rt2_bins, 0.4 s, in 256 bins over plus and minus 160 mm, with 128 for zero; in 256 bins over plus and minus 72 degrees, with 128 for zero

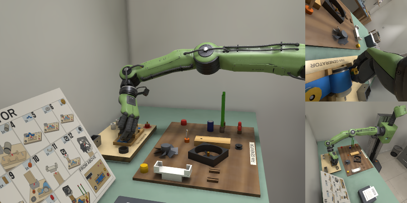R 340 -727 58, 33 -26 -91, 63 78 1, 19, tips 15 28 125, 24 62 126, 6 62 126, -10 40 66. Base. Camera 1083 -176 428, -83 -48 -27, -49 87 -3

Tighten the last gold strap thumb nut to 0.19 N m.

0 128 127 128 143 145 95 253 130 144 122 126 120 125 128 121 124 128 128 125 128 128 128
